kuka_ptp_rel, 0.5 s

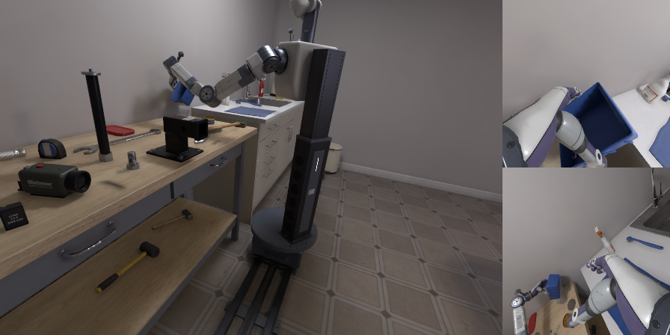R joints 58 42 -21 121 -102 75 -84, 509 -92 1326, -1 94 -34, 98 -6 -21, 96, tips 15 -12 123, 21 106 124, 4 106 125, -13 107 122, -28 104 102. L joints 35 40 13 74 66 -78 23, 644 458 1092, 23 -73 -64, -93 -35 6, 96, tips 16 22 119, 21 -111 120, 3 -109 124, -13 -109 120, -28 -103 103. Torso joints 772. Base. Camera -944 962 1229, 76 -52 -39, -54 -84 8

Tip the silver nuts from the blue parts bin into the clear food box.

L: PTP_REL {A1 -1.86, A2 -2.44, A3 11.27, A4 -10.05, A5 12.07, A6 0.35, A7 -4.25}
